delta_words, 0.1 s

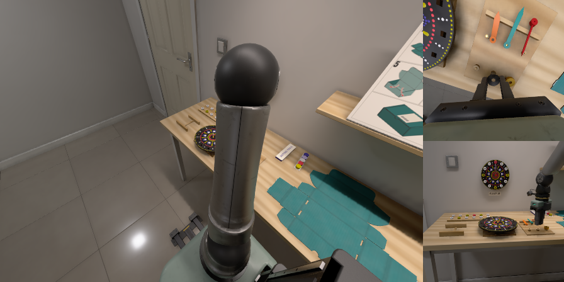R 117 617 453, 0 100 0, 94 0 -35, 27. Base. Camera 672, 0 72 70, 100 0 0

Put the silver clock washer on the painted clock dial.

R up 31 tipaway 0 close 27
